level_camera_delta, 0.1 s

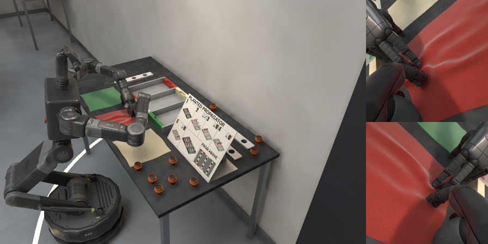R -286 1138 1591, 3 100 -5, -54 5 84, 96, tips 15 -12 123, 24 106 124, 7 105 126, -10 40 66, -22 39 60. L -372 1138 1724, -3 100 5, -54 -6 84, 96, tips 15 12 123, 24 -105 124, 6 -103 126, -10 -40 66, -21 -39 60. Base. Camera 1157, 0 59 81, 100 -1 0

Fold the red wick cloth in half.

R501492499499500500500t500500500i500499500m500496501r500500500l500500500 L499492501501500501500t500500501i500500500m500502500r500500500l501500500 B500500500
